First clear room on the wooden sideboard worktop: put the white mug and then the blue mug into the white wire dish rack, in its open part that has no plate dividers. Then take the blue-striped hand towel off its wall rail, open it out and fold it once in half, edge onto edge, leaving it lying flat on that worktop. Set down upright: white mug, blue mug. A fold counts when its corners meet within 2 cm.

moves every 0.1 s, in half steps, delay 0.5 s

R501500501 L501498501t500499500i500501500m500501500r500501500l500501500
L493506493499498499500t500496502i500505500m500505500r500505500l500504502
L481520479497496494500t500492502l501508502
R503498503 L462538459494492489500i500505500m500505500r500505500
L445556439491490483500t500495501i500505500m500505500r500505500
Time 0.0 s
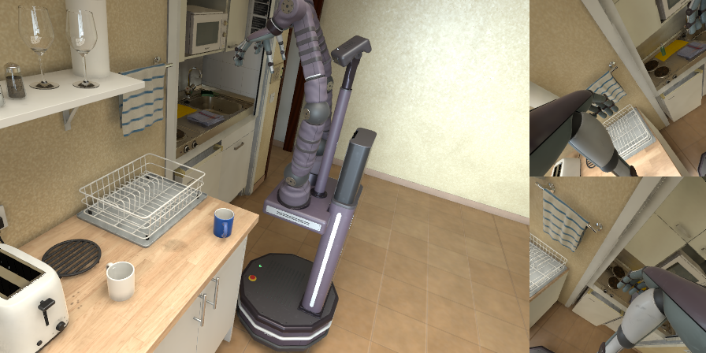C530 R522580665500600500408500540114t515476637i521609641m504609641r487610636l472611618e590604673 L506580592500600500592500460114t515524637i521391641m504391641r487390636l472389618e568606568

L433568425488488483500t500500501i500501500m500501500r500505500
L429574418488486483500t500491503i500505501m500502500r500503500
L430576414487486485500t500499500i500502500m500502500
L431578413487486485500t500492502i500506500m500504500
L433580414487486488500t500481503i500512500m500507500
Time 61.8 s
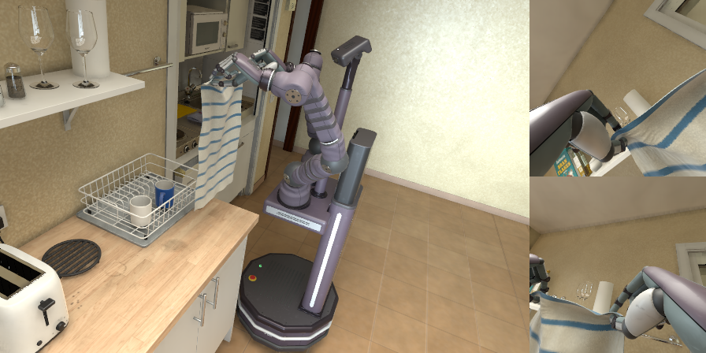C530 R497576559416536459453414521000t510535639i515546642m507537566r491536558l477535552e575611662 L476576510416553515549584478000t512466640i515454642m507463566r490463557l477465552e585636529

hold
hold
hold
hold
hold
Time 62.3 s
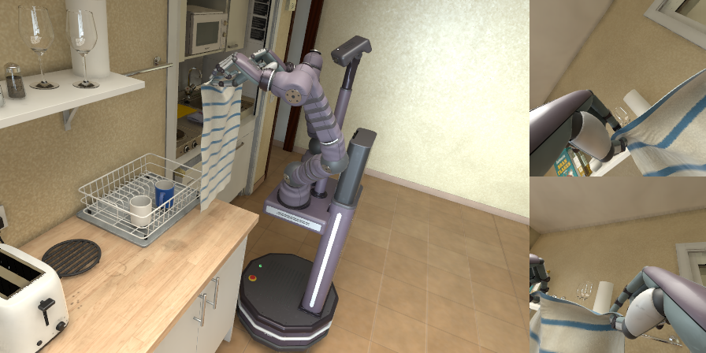C530 R497576559416536459453414521000t510535639i515546642m507537566r491536558l477535552e575611662 L476576510416553515549584478000t512466640i515454642m507463566r490463557l477465552e585636529

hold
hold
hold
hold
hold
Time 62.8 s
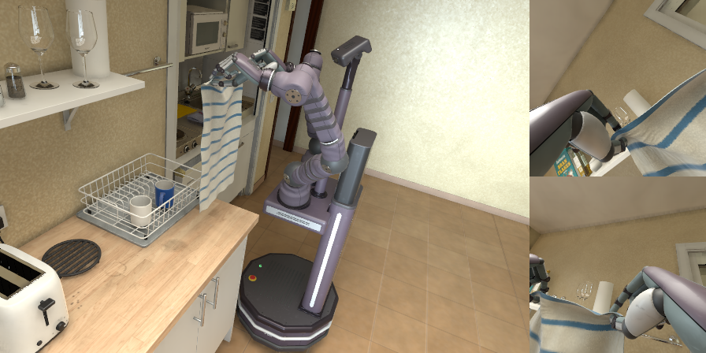C530 R497576559416536459453414521000t510535639i515546642m507537566r491536558l477535552e575611662 L476576510416553515549584478000t512466640i515454642m507463566r490463557l477465552e585636529

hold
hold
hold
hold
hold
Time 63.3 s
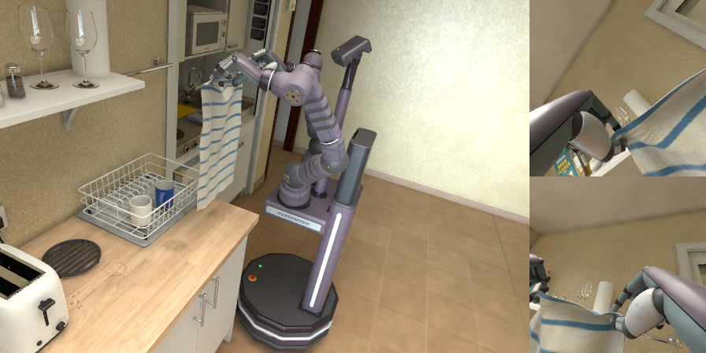C530 R497576559416536459453414521000t510535639i515546642m507537566r491536558l477535552e575611662 L476576510416553515549584478000t512466640i515454642m507463566r490463557l477465552e585636529

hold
R489514503500500497500 L489514503500500497500
R475530504500502494500 L473530502498502496500
R455552504498502490500 L455550501497502492500
R444564504497504489500 L442564500495502490500
R438574504497504486500 L436572503497500489500
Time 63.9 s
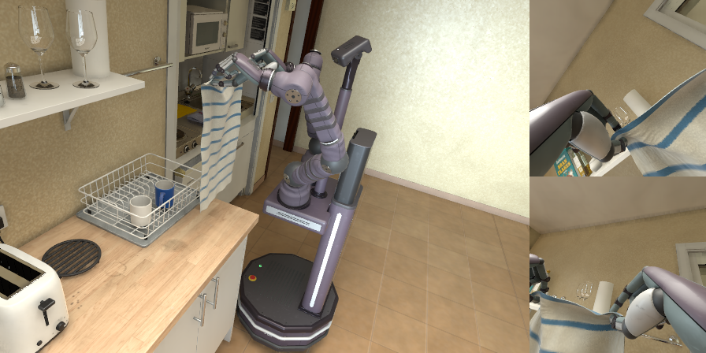C530 R497576559416536459453414521000t510535639i515546642m507537566r491536558l477535552e575611662 L476576510416553515549584478000t512466640i515454642m507463566r490463557l477465552e585636529

R436576506497504486500 L434574503497502489500
R434572506497504486500 L432574505497502489500
R432570507498504487500 L429570505497502489500
R432562510498504487500 L431562509497500492500
R437552512498504490500 L432552510497500492500
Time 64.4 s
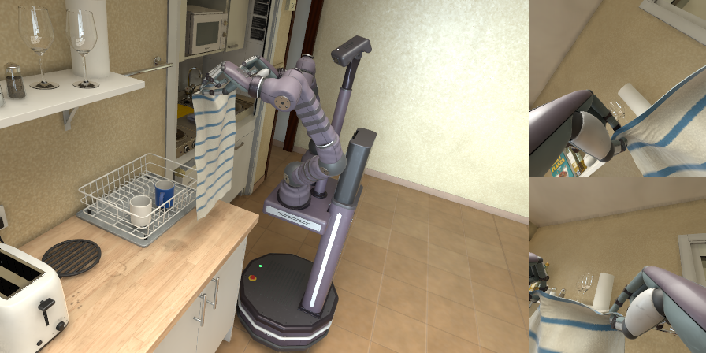C530 R490585559418540460449417523000t510535639i515546642m507537566r491536558l477535552e572612662 L468585510419557515553581476000t512466640i515454642m507463566r490463557l477465552e583637528

R437544514498504490500 L437542512497500494500
R437540514498502493500 L437538512497500494500
R435536516498502493500 L435534513497500494500
R435532519498502493500 L435532516497500494500
R441526519498502493500 L441526516498500496500
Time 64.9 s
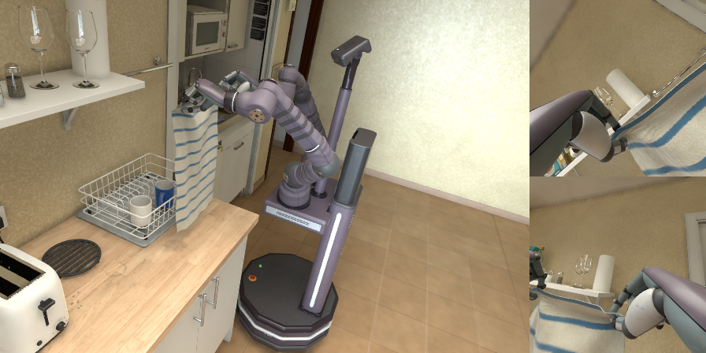C530 R475601560421547462442423526000t510535639i515546642m507537566r491536558l477535552e564616661 L453601511424563515559577474000t512466640i515454642m507463566r490463557l477465552e578639525

R452522515 L452520513498500496500
R471512511 L470512508
R489504506499500499500
hold
hold
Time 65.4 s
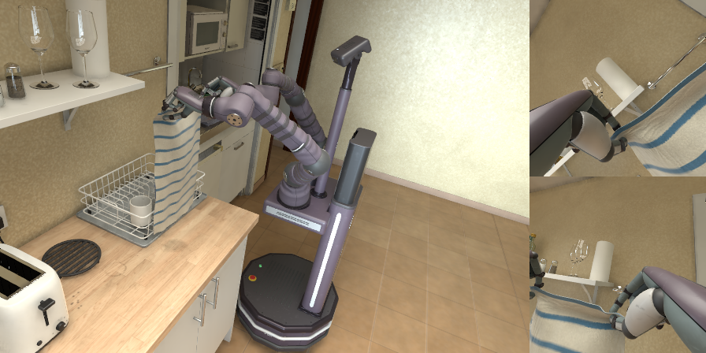C530 R461609563423552463438427528000t510535639i515546642m507537566r491536558l477535552e558621660 L439610513427567514562573472000t512466640i515454642m507463566r490463557l477465552e569638525

hold
hold
hold
hold
R506498503 L504498501
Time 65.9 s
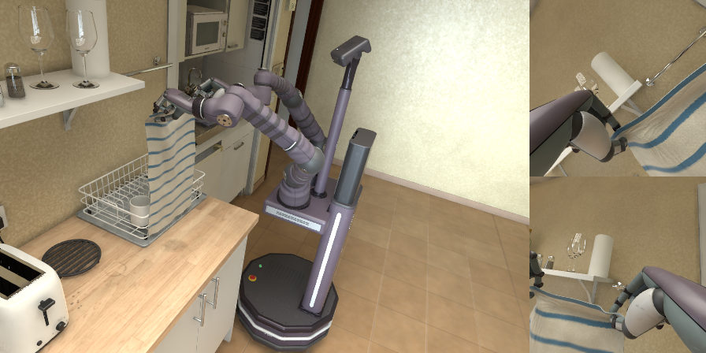C530 R455612565424553462436428528000t510535639i515546642m507537566r491536558l477535552e555623659 L434612514428568514563572472000t512466640i515454642m507463566r490463557l477465552e564637526

hold
hold
R504498501
hold
hold
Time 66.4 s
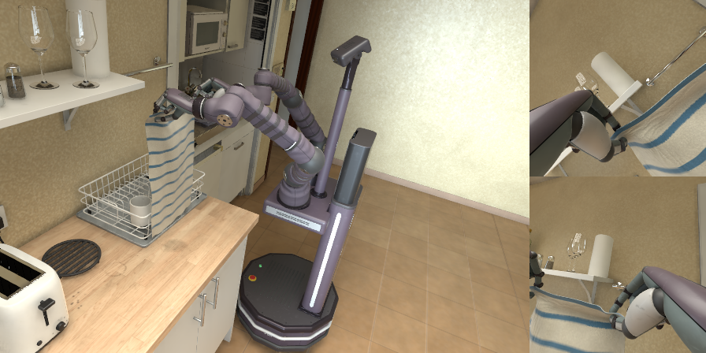C530 R456612565424553462436428528000t510535639i515546642m507537566r491536558l477535552e555623659 L434612514428568514563572472000t512466640i515454642m507463566r490463557l477465552e564637526

R503498503
hold
hold
hold
hold
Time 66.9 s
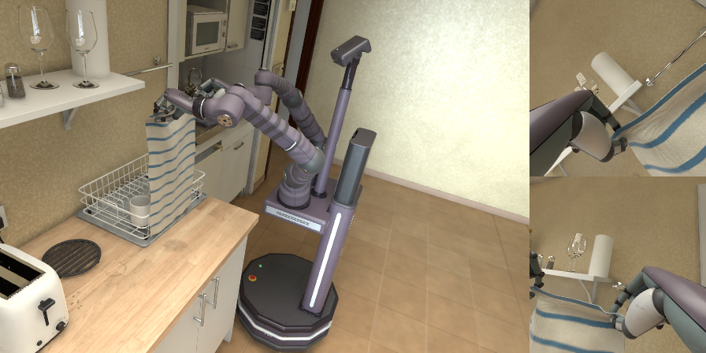C530 R456612565424553462436428528000t510535639i515546642m507537566r491536558l477535552e555623659 L434612514428568514563572472000t512466640i515454642m507463566r490463557l477465552e564637526

hold
hold
hold
hold
hold
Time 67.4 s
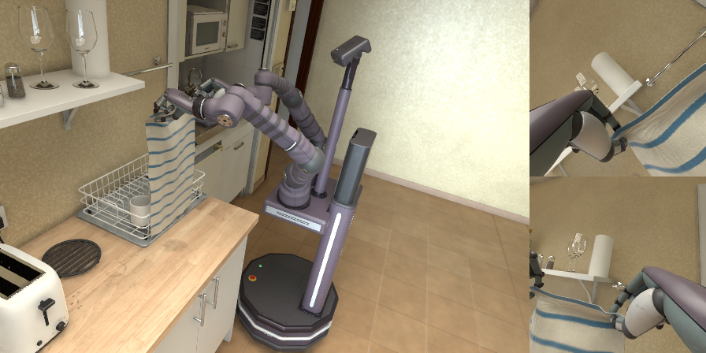C530 R456612565424553462436428528000t510535639i515546642m507537566r491536558l477535552e555623659 L434612514428568514563572472000t512466640i515454642m507463566r490463557l477465552e564637526

R518510495501500496500 L520508494499500499500
R536522488500500492500 L536520488497500494500
R559536479500500486500 L560536477496500493500
R573544473498500482500 L574546471494500489500
R580552468498500479500 L581552467494498489500
R581554467498500479500 L583556465493498487500
R581554467498500479500 L584556467493500487500
R581554467499498477500e504504484 L584556467494500486500
R581556467498498476500 L583556468494500486500
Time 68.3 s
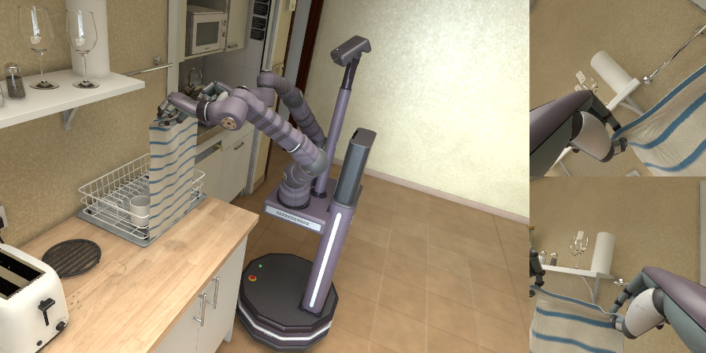C530 R461615563426556462433431528000t510535639i515546642m507537566r491536558l477535552e556623659 L438615512430570513565570471000t512466640i515455642m507463566r490463557l477465552e569638525

R580558468498500476500 L580558468494500486500e555530497
R580560468498500476500 L580560468493500487500e552532497
R580560468498500476500 L580562468493498485500e552530500
R577560468498498476500 L580562468493498485500e551526504
R576560470498498476500 L578562470493498485500
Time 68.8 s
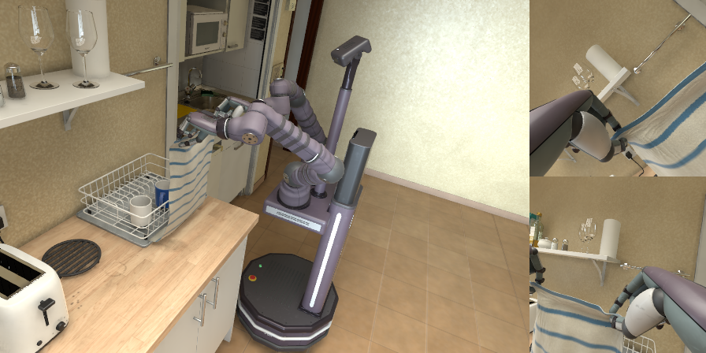C530 R478628555436566461424443529000t510535639i515546642m507537566r491536558l477535552e559621657 L456628504436576509571563469000t512466640i515455642m507463566r490463557l477465552e584643524

R576562470498498476500 L577562468493500485500
R576564470499500475500 L576564470491500486500
R573564470499500475500 L574564468491500486500
R573564470498498476500 L576564470493498485500
R570568473496498475500 L571568471493498485500
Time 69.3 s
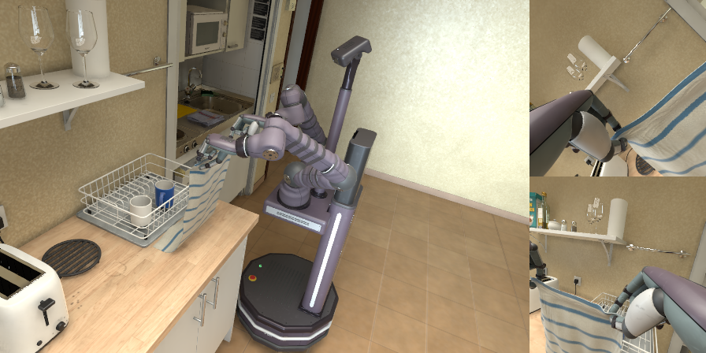C530 R496641547448575459415458530000t510535639i515546642m507537566r491536558l477535552e560623653 L474641497444583504577554466000t512466640i515455642m507463566r490463557l477465552e596649524

R566574474496498475500 L567574473493498485500
R557584477498500473500 L560586477493500485500
R553594479499498472500 L555594477491500483500
R548600482498498470500 L548600482491498483500e531528508
R543604483498498470500 L543602483491498483500
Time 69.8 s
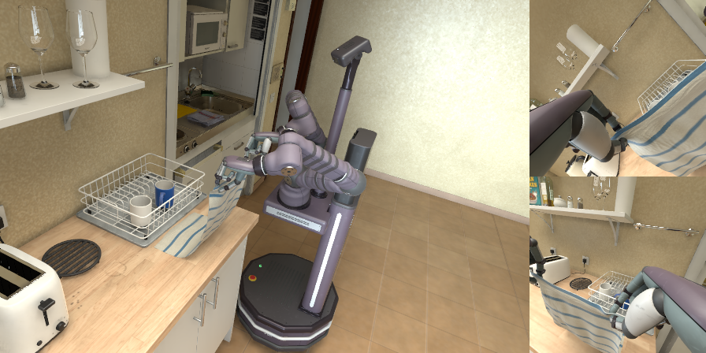C530 R513656539463583458408474530000t510536639i515546642m507537566r491536558l477535552e560626647 L491656489452588498582544464000t512466640i515455642m507463566r490463557l477465552e607654526

R539604485496500472500 L542604485491498483500
R539606485496498472500 L541604483491498483500
R539604485496498472500 L543604483491498483500
R538600486498498473500 L539598485491500483500
R532584489498500476500e474548481 L534584488493500487500
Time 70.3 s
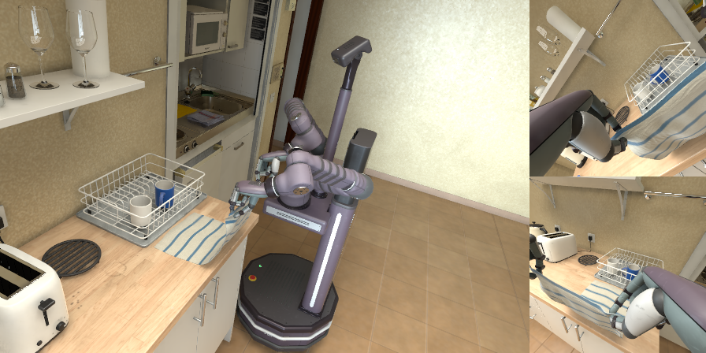C530 R526675533480588456405493529000t510536639i515546642m507537566r491536558l477535552e557631642 L505675483463592492587532463000t512466640i515455642m507463566r490463557l477465552e615659529

R524564492498500482500 L525564491493500490500
R514538497 L515538495
hold
hold
hold
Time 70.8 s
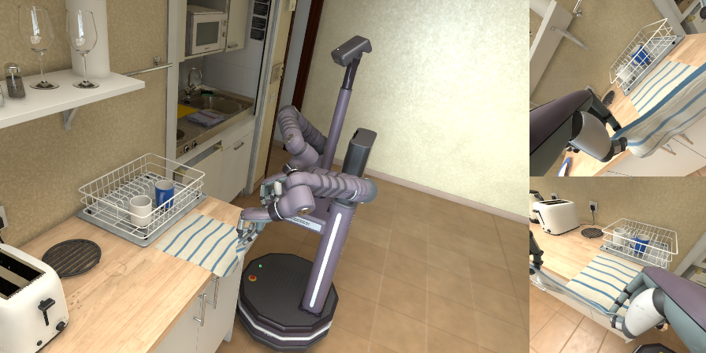C530 R536698529499589454405514528000t510536639i515546642m507537566r491536558l477535552e551640638 L514698479474596486591519462000t513465640i515455642m507463566r490463557l477465552e621663532

hold
hold
hold
hold
R480484509500500506500 L480482509501500501500
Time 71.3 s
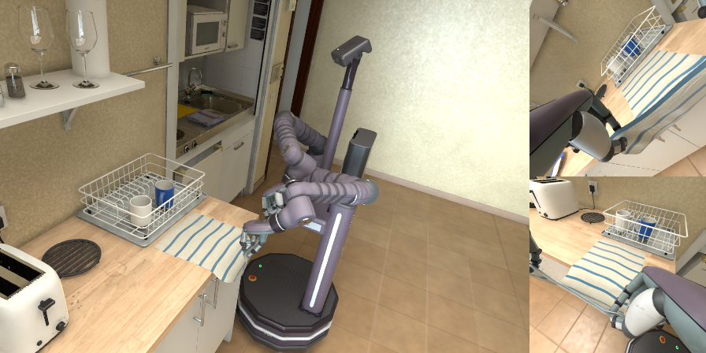C530 R540707527506588453407522528000t510536639i515546642m507537566r491536558l477535552e549645637 L518707477478596483591514462000t513465640i515455642m507463566r490463557l477465552e623665533

R461468515503504514500 L461466515503500503500
R436448524505506524500 L434446523506502506500e463484476
R420434529506510531500 L414434529507502507500e451480470
R409428532505510535500 L402428534509502508500e441478466
R402430534507512537500 L396430537507502510500
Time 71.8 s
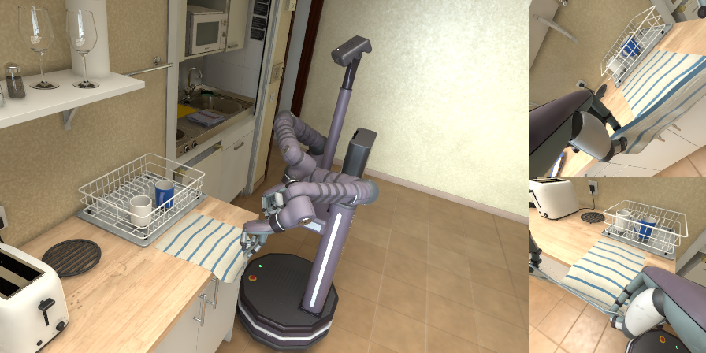C530 R540707527506588453407522528000t510536639i515546642m507537566r491536558l477535552e549645637 L518707477478596483591514462000t513465640i515455642m507463566r490463557l477465552e623665533

R398450535509512537500 L394450540509504508500
R396474537514512532500 L394474540512504508500
R403508535515510525500 L399510537513504507500
R412538535515508519500 L409538535511502505500
R424564530514506511500 L423562532511502503500
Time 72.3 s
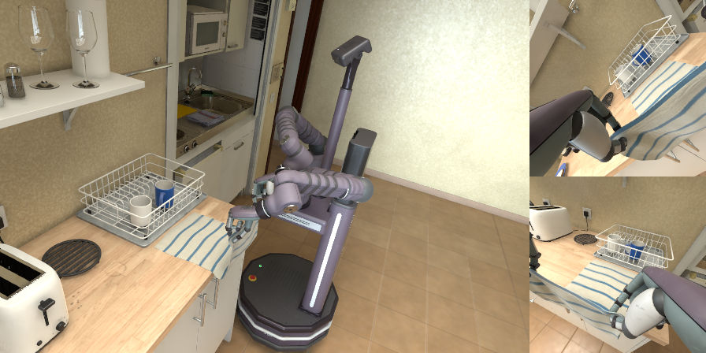C530 R524695532487589456406502534000t510536639i515546642m507537566r491536558l477535552e551639639 L502695482474596488590520462000t513465640i515455642m507463566r490463557l477465552e616661528

R436578527516504507500 L434576529511504503500
R443586523516504504500 L443586526511504503500e461546468
R445588523514504502500 L447590524510504501500e462552470
R448588523514504502500 L447590524510502501500
R447588524514504502500 L447588524510502501500
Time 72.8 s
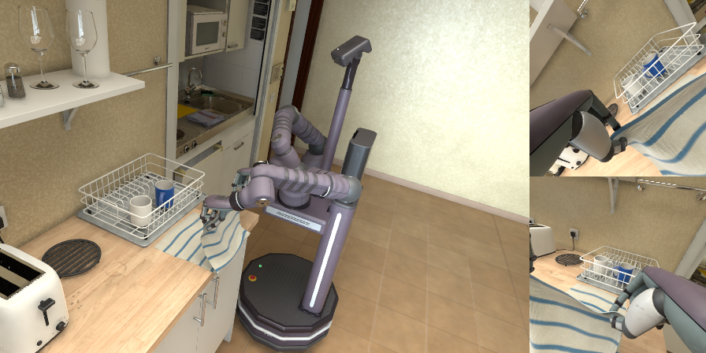C530 R502695540466588467410480540000t510535639i515546642m507537566r491536558l477535552e552638639 L480695490470595497588527461000t513466640i515455642m507463566r490463557l477465552e602658522

R448586523514502500500 L447586524510502501500
R448582523513502501500 L448580523510502501500
R450564524510502501500 L450564524
R453546524507502501500 L451544523504502501500
R453526524 L454524522
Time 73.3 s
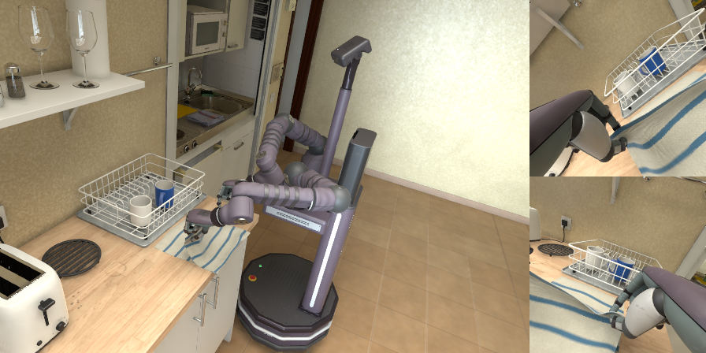C530 R489714545463590478412473540000t510535639i515546642m507537566r491536558l477535552e547647636 L468714496469595506587531462000t513466640i515455642m507463566r490463557l477465552e593666515

R451514525 L453514524
R453510524 L453508524
R457506522 L455506521
R471504514 L471502514
R486500509
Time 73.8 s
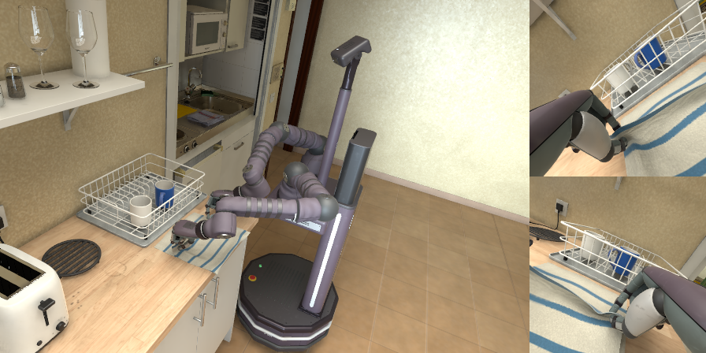C530 R478729550462592486413470539000t510535639i515546642m507537566r491536558l477535552e544657633 L456728501469594512586534462000t513466640i515455642m507463566r490463557l477465552e583674511

hold
hold
hold
R493500507 L496500504
R486500515 L490500510
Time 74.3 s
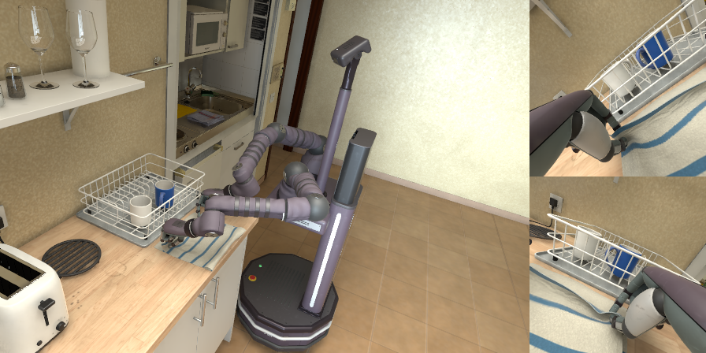C530 R469731554462592487413470539000t510535639i515546642m507537566r491536558l477535552e540660635 L447731505469594512586534462000t513466640i515455642m507463566r490463557l477465552e575674510

R478502520 L485502513
R478500520 L485500513
R485500516
L496498504
hold
hold
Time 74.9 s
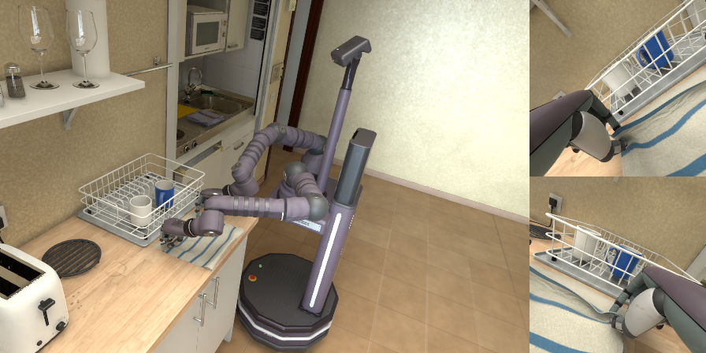C530 R467731555462592487413470539000t510535639i515546642m507537566r491536558l477535552e540660636 L446731505469594512586534462000t513466640i515455642m507463566r490463557l477465552e574674510

R508498500 L507498501
R517498497 L511496500
R522498494 L516496498
R524498492 L517496500
R520492494 L514496500
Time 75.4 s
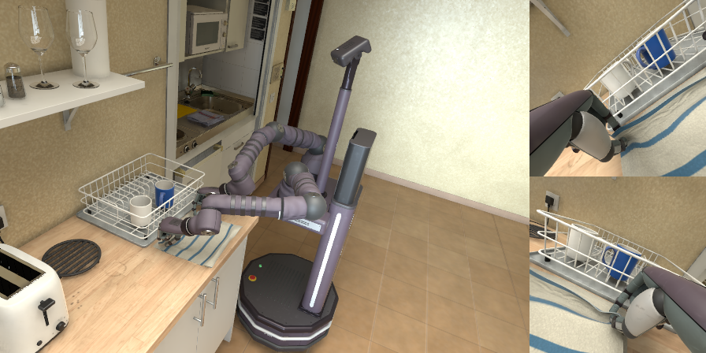C530 R464731558462592486413470539000t510535639i515545642m507537566r491536558l477535552e538660638 L444731507469594512586534462000t513466640i515455642m507463566r490463557l477465552e572674510

R515484495 L510492501
R510476498 L507488501
R506472500 L504484501
hold
R501488501
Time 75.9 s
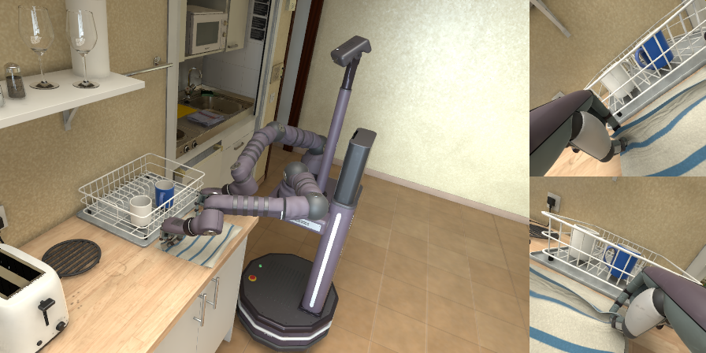C530 R467731556462592487413470539000t510535639i515546642m507537566r491536558l477535552e539660637 L446731507468594512586534462000t513466640i515455642m507463566r490463557l477465552e574673510

hold
R501496501
hold
hold
hold
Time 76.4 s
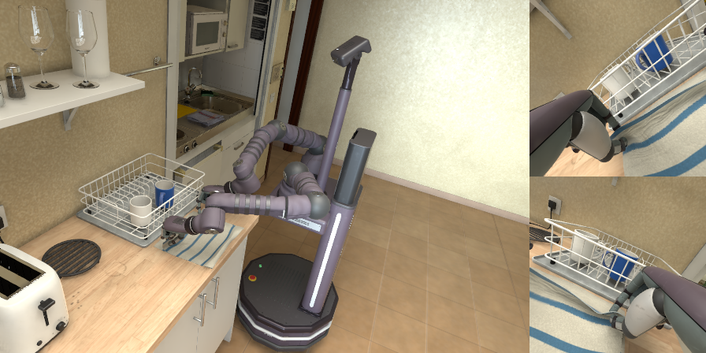C530 R469727556462592487413470539000t510535639i515546642m507537566r491536558l477535552e540657637 L447729507469594512586534462000t513466640i515455642m507463566r490463557l477465552e575673510

hold
R499498501
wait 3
R494498506 L496494504
R489498509 L492490506
R482498513 L486488506
R483498512 L487490505
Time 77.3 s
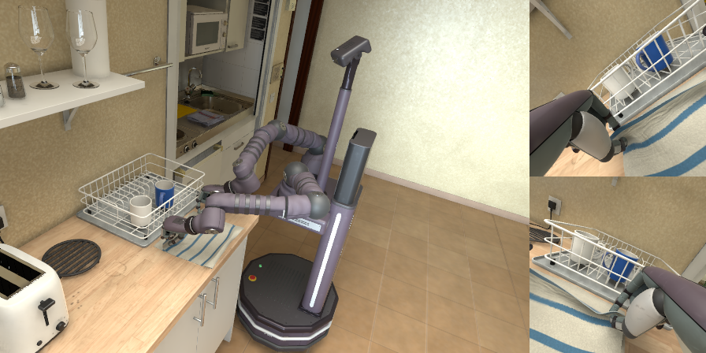C530 R469727555462592487413470539000t510535639i515546642m507537566r491536558l477535552e540657637 L447729507469594512586534462000t513466640i515455642m507463566r490463557l477465552e575672510

R489496509 L490492505
hold
R500498503
hold
hold
hold
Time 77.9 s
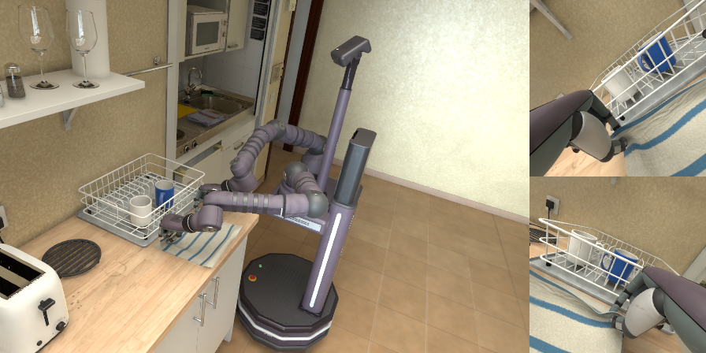C530 R466727557462592487413470539000t510535639i515546642m507537566r491536558l477535552e539658638 L445728507469594512586534462000t513466640i515455642m507463566r490463557l477465552e573672510

hold
R504502501 L503502500
R506504500 L503504500t504483494i504519490
R506506500t506508497i502490494m500499502r500499503l501499503 Lt503490496i502510494m500501502r501502503l501501503
R504502501t505494499i500507498m499498509r500498506l501498505 Lt503505499i501493498m500501505r501504508l501502505
Rt505485500i499518499m499499508r500495509l501496508 Lt502514500i499480500m500503510r500501508l501503509
Rt505484501i499520500m499499510r500497509l500497507 L503498503t503516501i500480500m499501511r500502508l500503507
Ri499513501l500499505 Lr500501506l500501505
Rt500496500i500504500m500500504 Lt500504500i500496500m500499504
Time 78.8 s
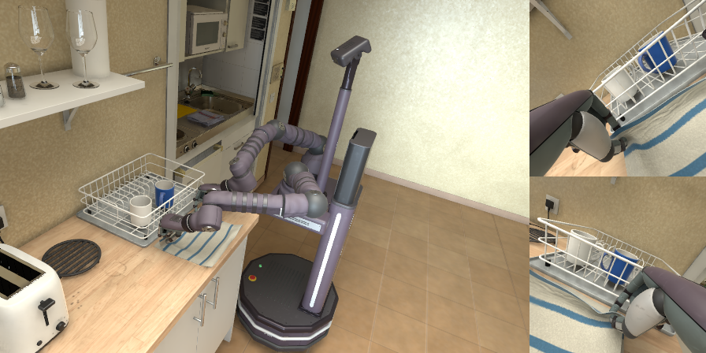C530 R465727557462592487413470539000t510535639i515546642m507537566r491536558l477535552e539658638 L445728507469594512586534462000t513466640i515455642m507463566r490463557l477465552e572672510

Lr500500501
Rl500500501 Li500501500
hold
hold
hold
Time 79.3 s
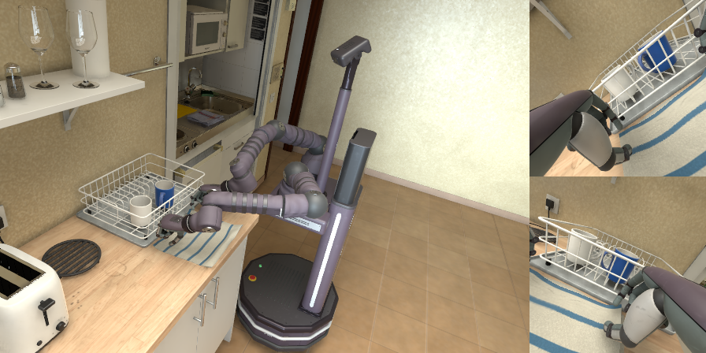C530 R466728557462592487413470539016t515519640i515566641m506535578r491532569l478531561e539658638 L445728507468594512586534462017t515481640i515434641m506465579r491468569l478469562e573672510

R503506503
R503512506
R504520507
R503520508
R504520507
R504518507
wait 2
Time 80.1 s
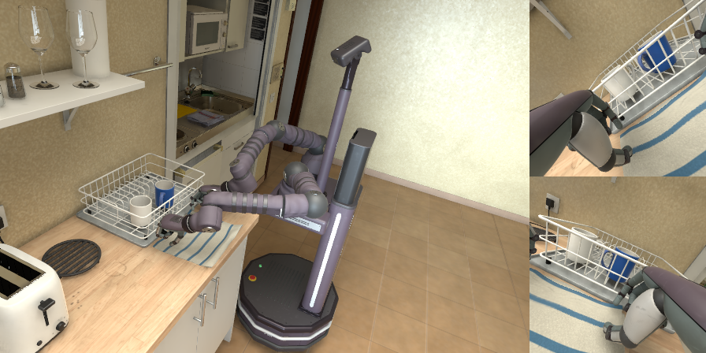C530 R466729557462592487413470539017t515518639i515566640m506535579r491532570l478531563e539658638 L445728507469594512586534462018t515482640i515435641m507465580r491468570l478468562e573672510

hold
R500502503
hold
Rt499499501
R506502503
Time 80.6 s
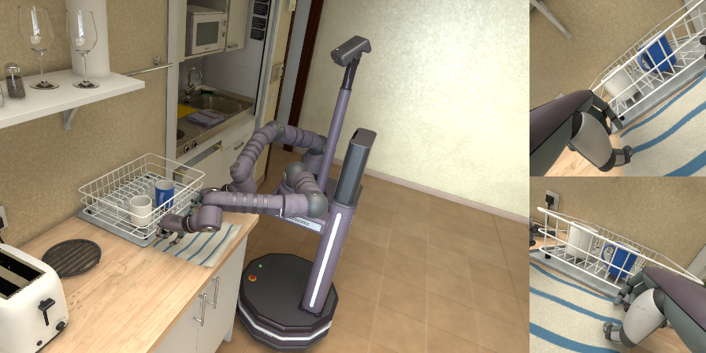C530 R466732558462592486413470539017t516519639i515566640m506535579r491532570l478531563e538659638 L445728507468594512586534462018t515482640i515435641m507465580r491468570l478468562e573672510

R511502503
R517502502
R518502501t498497500
hold
Rt497496500
Rt497495500
hold
Rt498494501
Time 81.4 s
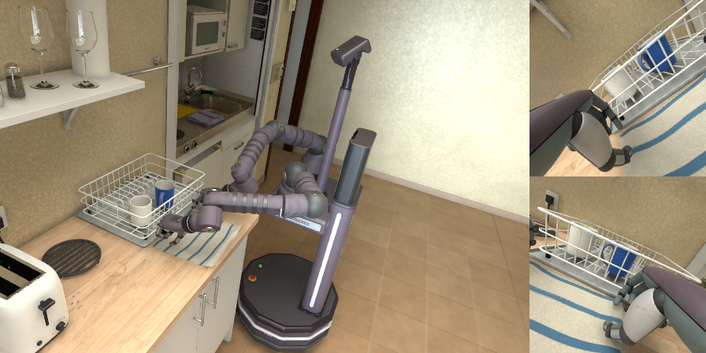C530 R468733559462592486413470539015t516521640i515566640m506535579r491532570l478531563e538659639 L445728507469594512586534462018t515482640i515435641m507465580r491468570l478468562e573672510

R504498501 L501494501
R504480501t498494501 L503476500
R506460500 L503456500
R506436500 L506434500
R510420498t501495499i500506500 L510420498t500505500i500494500e506478506
R520410499t502485499i500518500 L517410491t500517500i500482500
R534402499t502486500i500517500 L525404480t500517500i500483500
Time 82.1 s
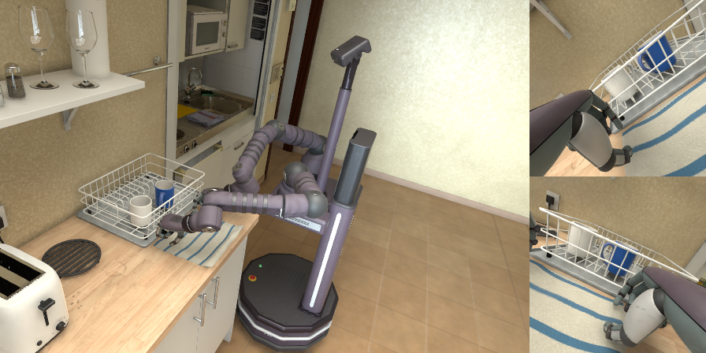C530 R469732558462592487413470539017t515519640i515566640m506535579r491532570l478531563e539658639 L445728507469594512586534462018t515482640i515435641m507465580r491468570l478468562e573672510

R551396499 L535396469
R561390500 L544390462
R566388497 L548388458i500499500
R564392500e529456511 L548392458t500501500
R557410498 L539408465
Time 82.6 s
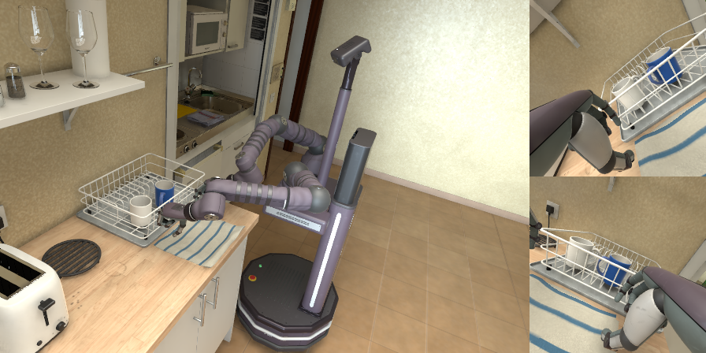C530 R471718558462592487413470539037t515505639i515579641m506535579r491532570l478531563e541652641 L447713506468594512586534462035t515493640i515422641m507465580r491468570l478468562e574667512

R541432500 L530430474
R524460501 L518458487
hold
hold
hold
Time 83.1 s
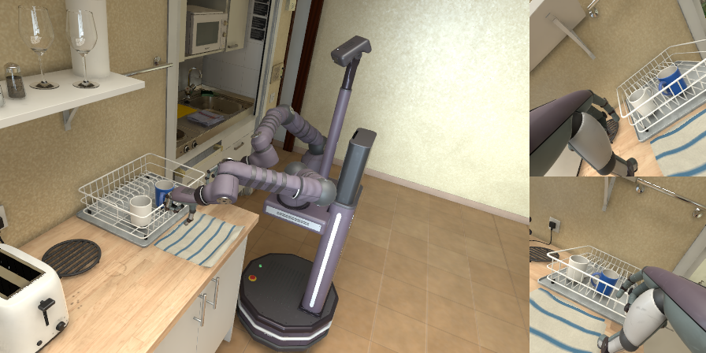C530 R484695557462592486413470539045t515499640i515584640m506535579r491532570l478531563e547640644 L456690497468594512586534462045t515501640i515416641m507465580r491468570l478468562e578660514

hold
hold
hold
hold
hold
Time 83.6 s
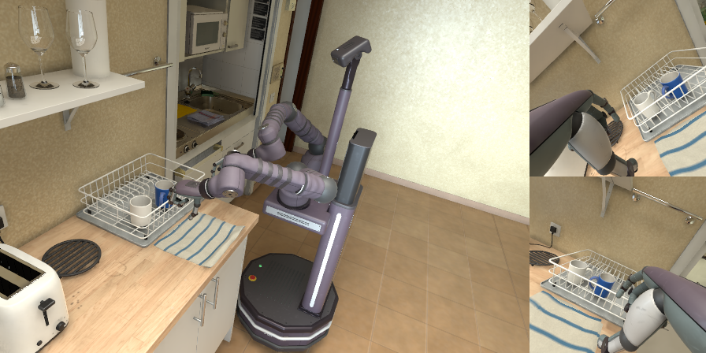C530 R488688557462592487413470539045t515499640i515584640m506535579r491532570l478531563e550636645 L459683495468594512586534462046t515501640i515416641m507465580r491468570l478468562e578658515

hold
hold
hold
hold
hold
